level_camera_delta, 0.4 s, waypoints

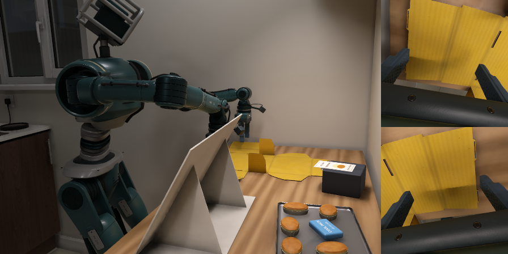R 92 373 1171, 2 100 3, -35 4 -93, 108. L 244 373 1570, -1 100 -4, -35 -4 -93, 108. Base. Camera 431, -1 20 98, 100 4 0

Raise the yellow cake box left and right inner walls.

R495540488501500500500 L505541512499500500500
